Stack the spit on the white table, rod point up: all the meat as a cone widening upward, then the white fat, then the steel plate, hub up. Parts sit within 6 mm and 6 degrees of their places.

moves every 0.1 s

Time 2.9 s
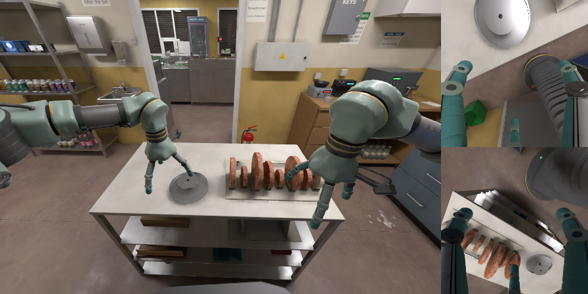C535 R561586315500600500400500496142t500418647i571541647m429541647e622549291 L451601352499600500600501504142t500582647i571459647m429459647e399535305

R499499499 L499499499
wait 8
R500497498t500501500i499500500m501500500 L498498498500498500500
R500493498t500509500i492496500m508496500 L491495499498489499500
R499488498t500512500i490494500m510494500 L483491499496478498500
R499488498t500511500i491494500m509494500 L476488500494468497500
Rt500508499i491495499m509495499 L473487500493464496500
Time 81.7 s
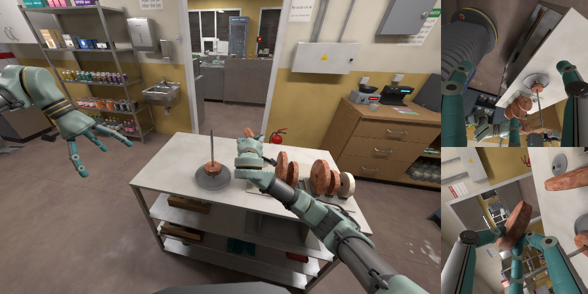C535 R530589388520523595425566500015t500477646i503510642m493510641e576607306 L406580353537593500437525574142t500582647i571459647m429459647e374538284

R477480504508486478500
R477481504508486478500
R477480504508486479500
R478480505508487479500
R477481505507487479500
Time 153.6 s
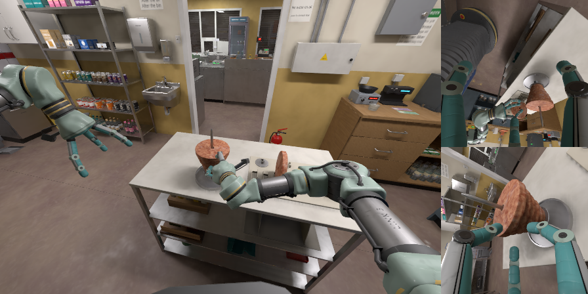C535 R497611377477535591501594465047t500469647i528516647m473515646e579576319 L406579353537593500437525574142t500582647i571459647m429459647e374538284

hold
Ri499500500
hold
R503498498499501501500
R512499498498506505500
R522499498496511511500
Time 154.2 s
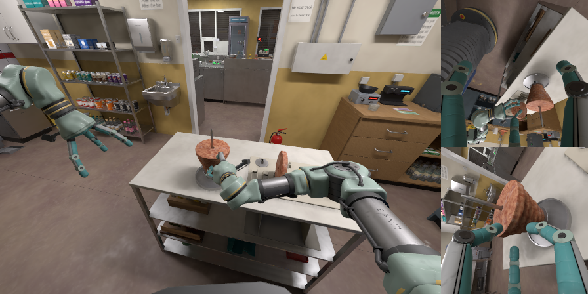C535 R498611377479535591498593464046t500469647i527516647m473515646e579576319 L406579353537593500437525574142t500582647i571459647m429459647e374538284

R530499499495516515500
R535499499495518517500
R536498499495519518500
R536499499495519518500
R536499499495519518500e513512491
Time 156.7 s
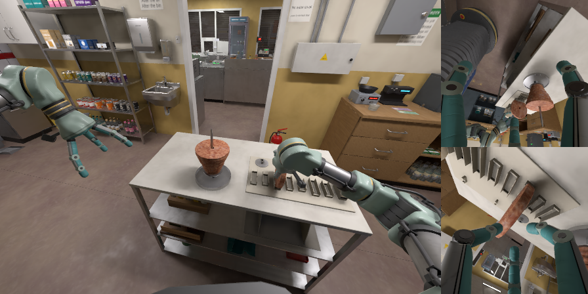C535 R566613376523575562403511523046t500469647i527516647m473515646e608586300 L405580353537593500437525574142t500582647i571459647m429459647e374538284

R515498499
hold
R502499499500501501500
hold
hold
R501509508
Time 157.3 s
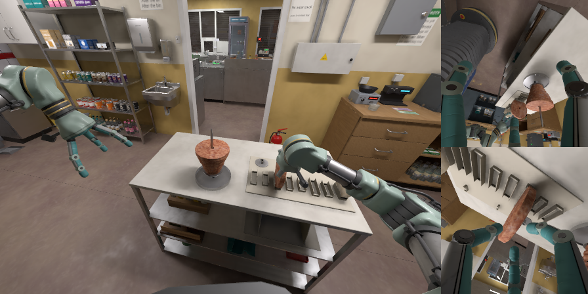C535 R569613376523577560404507527046t500469647i527516647m473515646e610585299 L405580353537593500437525574142t500582647i571459647m429459647e374538284

R503520517501501500500
R505533527
R507538532
R507536530500501500500
R506529524
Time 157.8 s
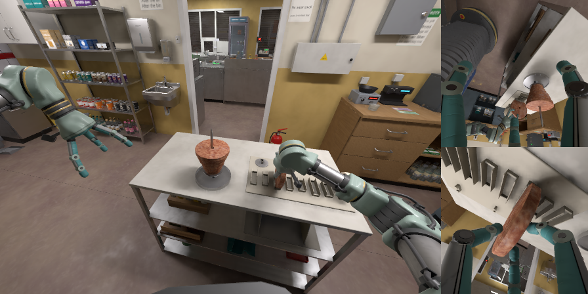C535 R571624385523577560404507529046t500469647i527516647m473515646e605590300 L405580353537593500437525574142t500582647i571459647m429459647e374538284

R504519515
hold
hold
hold
hold
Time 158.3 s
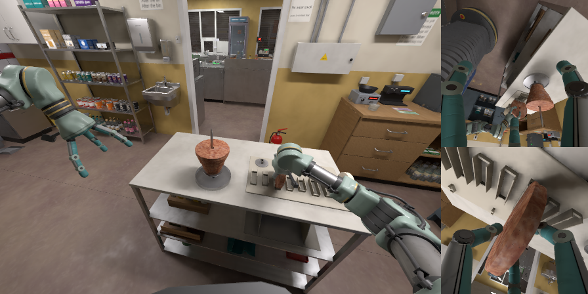C535 R572629389524576560405507529046t500469647i527516647m473515646e603592301 L405580353537593500437525574142t500582647i571459647m429459647e373538284

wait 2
Rt500504500i496498500m503498500
Rt500505500m504498500
Rt500505500i496498500m504498500
Rt500505500i496497500m504498500
Rt500501500i496497500m504498500
Rt500499500i496497500m504498500
Ri495497500m504497500
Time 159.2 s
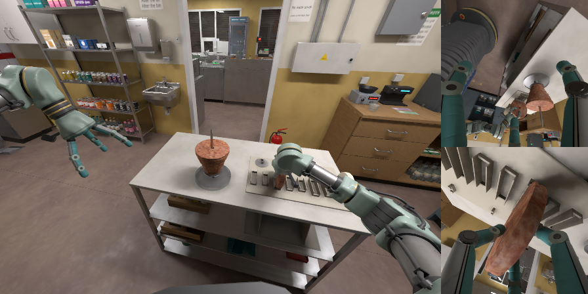C535 R572629389523576560405507529034t500474647i521512647m479512647e603592301 L405580353537593500437525574142t500582647i571459647m429459647e373538284

Ri495497500m504497500
Ri495497500m504497500
Ri495497500m499500500
Ri494496500m499500500
Ri494496499
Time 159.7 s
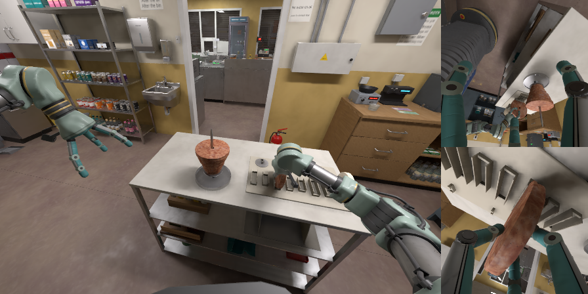C535 R571629389523576560404507529029t500472647i516510648m482511647e603592301 L405580353537593500437525574142t500582647i571459647m429459647e374538284

Ri494495499
Ri493495499
Ri493495499
Ri493494498
Ri493493498
Rt500509497i489491493m509495496
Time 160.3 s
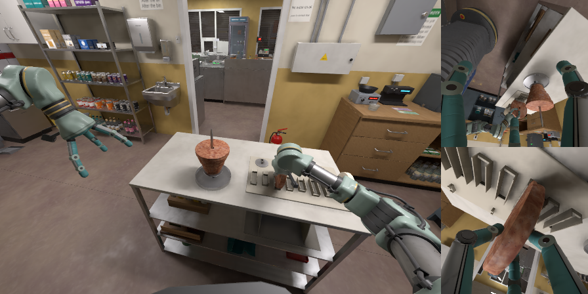C535 R571629389523577560405507529026t500471647i509508649m481511647e603592301 L405580353537593500437525574142t500582647i571459647m429459647e374538284

Rt500522490i475483480m525486485
Rt500534482i465477463m536480471
R501497499t500536479i467475462m531481472
R501490499m529481473
R501481499
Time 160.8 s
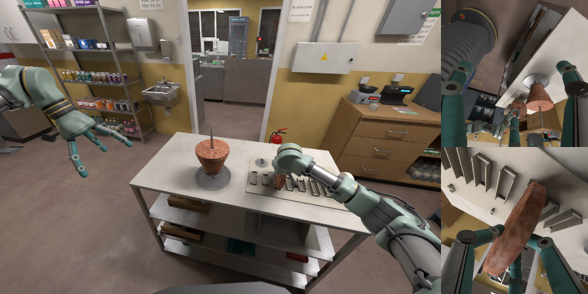C535 R571629389523577560404507529014t500474646i502508645m492508642e603592300 L405580353537593500437525574142t500582647i571459647m429459647e373538283

R500472498
R499464495
R496456490501500499500
R493451486502499497500
R487454488504495492500t500534481
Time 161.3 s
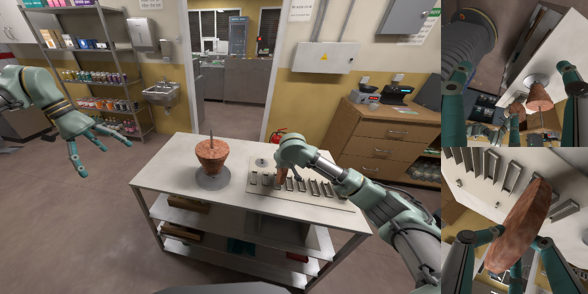C535 R571617387523576560404507528014t500474646i502508645m492508642e604587302 L405579353537593500437525574142t500582647i571459647m429459647e373538283

R480461492506491487500
R475470497508488483500i469475464
R472474499509486481500
R471476500509486480500
R470476500510486480500
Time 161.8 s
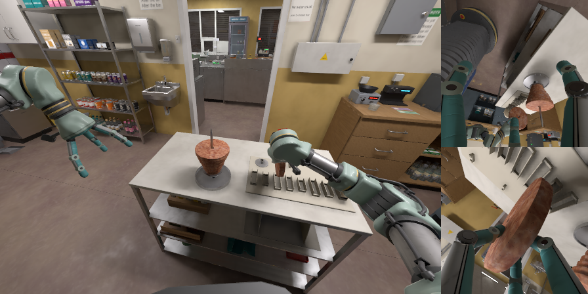C535 R562605387528566570404524516014t500475646i502508645m492508642e601584305 L405580353537593500437525574142t500582647i571459647m429459647e373538283

R471476500510486480500
R471477500510485480500
R472477501510485480500
R472477501510485480500m528480473
R471477501510485480500
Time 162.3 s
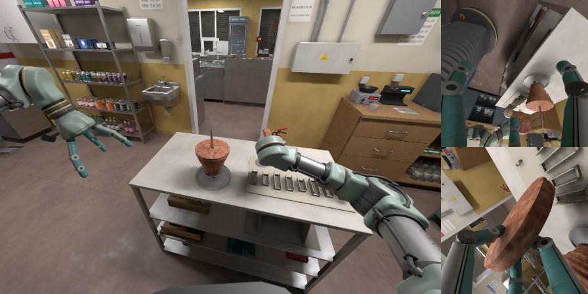C535 R551597388528549583412547502014t500475646i501508645m492508642e596583309 L405580353537593500437525574142t500582647i571459647m429459647e373538283

R472478501510485480500
R472477501510485480500
R472477501510485480500
R472477501510486480500
R473477501510486479500
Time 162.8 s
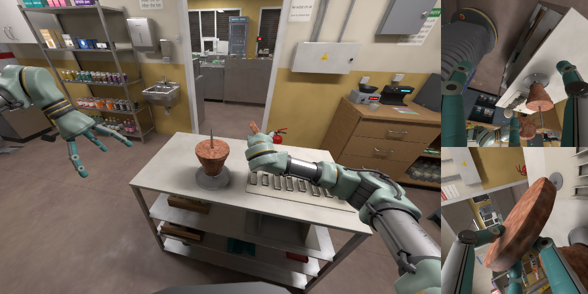C535 R540589390521532592428569493014t500475646i501509645m492508642e593579312 L405580353537593500437525574142t500582647i571459647m429459647e373538283

R473478501510486480500
R473477501511485480500
R472478501510485480500e495478507
R472478501510485480500
R470481501510486480500
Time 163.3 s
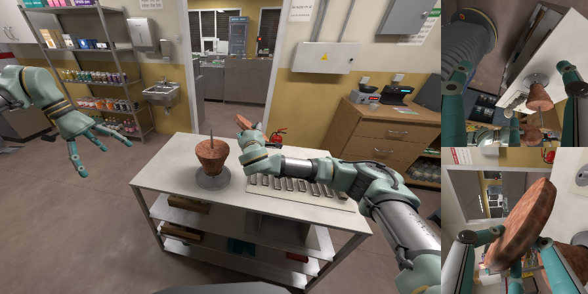C535 R528581391509516598451586490014t500475646i501509645m492508642e591573315 L405580353537593500437525574142t500582647i571459647m429459647e374538283

R468484502510486481500
R465488503510487482500
R462491504509487482500
R458496504509488483500
R455500504508488484500
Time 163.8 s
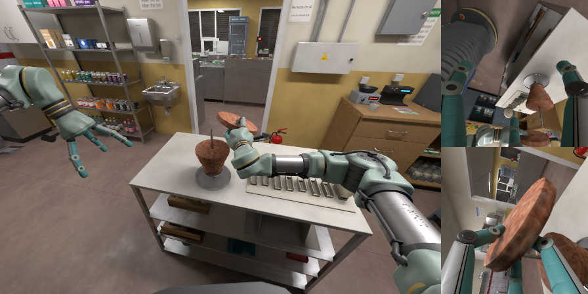C535 R514577393494505600475597494014t500475646i501509645m492509642e586567318 L405580353537593500437525574142t500582647i571459647m429459647e374538283

R452504504508488484500e469492511
R450506505508488485500e466492511
R449508505508489485500e462490511
R451508505508489486500e461494510
R464505503506492489500
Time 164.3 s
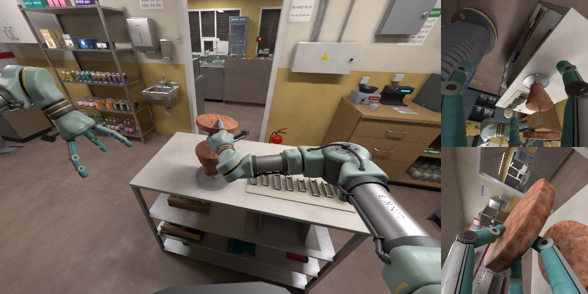C535 R494580396479499598496600501015t500475646i501509645m492509643e573564322 L406580353537593500437525574142t500582647i571459647m429459647e374538283

hold
hold
hold
hold
hold
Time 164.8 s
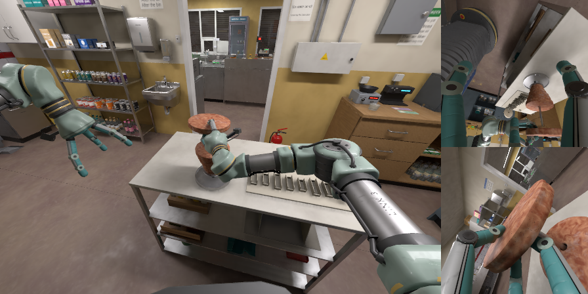C535 R489580397475498597501600503015t500475646i501509645m492509643e570562323 L406579353537593500437525574142t500582647i571459647m429459647e374537283

R504502497503500498500
R507507497504500495500
R509513496504500494500
R508516497504501495500
R505519497
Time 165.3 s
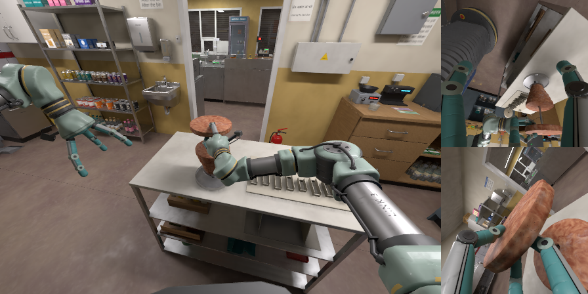C535 R491584396475496597507600506015t500475646i501509645m492509643e571564322 L406579353537593500437525574142t500582647i571459647m429459647e374537283

R503522498
R501526498499500500500
R501528499497500500500
R501528499496500499500e495509499
R501524499496500499500
